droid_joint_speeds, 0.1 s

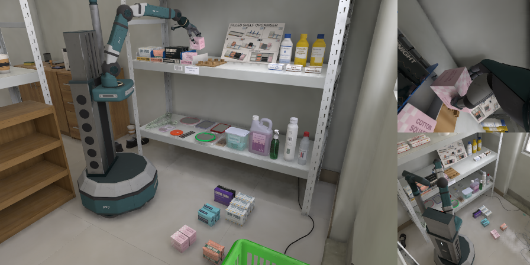R joints -37 16 82 30 -28, 579 389 1093, 42 -4 -91, 49 85 19, 52, tips 16 13 125, 21 80 125, 4 79 126. Torso joints 479. Base. Camera 683 -1653 1253, -4 92 -40, 100 4 -1

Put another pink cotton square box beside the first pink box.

[0.00, 0.01, -0.01, 0.00, 0.00, 0.50, 0.000, 0.000, 0.000, 0.000, 0.000, 0.000, 0.000, 0.000, 0.000, 0.000, 0.000, 0.000, 0.00]
